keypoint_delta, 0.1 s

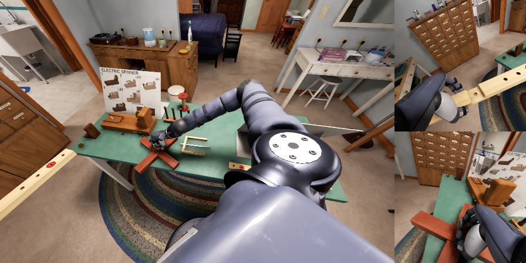R -221 606 387, -28 91 -31, -82 -7 56, 0, tips 18 34 106, 19 54 107, 6 44 64, -10 42 58, -22 41 52. L -543 387 -5, 8 97 25, 96 -1 -28, 29, tips 13 -23 124, 22 -67 125, 5 -68 125, -10 -43 56, -22 -42 51. Base. Head -44 50. Camera 654, 0 77 64, 100 0 0

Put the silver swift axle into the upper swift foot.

R500501499504500498496499503t500503498i500497498m500500500r500500500l500500500 L500500500486499504514499496t505456480i498525490m500520492r500500500l500500500 B500500500 E500500
